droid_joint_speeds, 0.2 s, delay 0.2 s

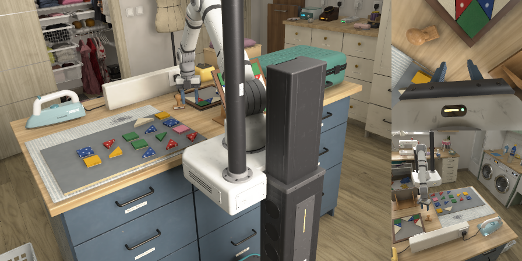R joints 11 38 103 0 39 30, 590 -108 58, 0 0 -100, -66 -75 0, 52. Torso joints 593. Base. Camera -760 692 683, 77 -46 -45, -55 -83 -8

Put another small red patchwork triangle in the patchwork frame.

[-0.54, -0.07, 0.16, 0.00, -0.09, 0.53, 0.53, 0.000, 0.000, 0.000, 0.00]
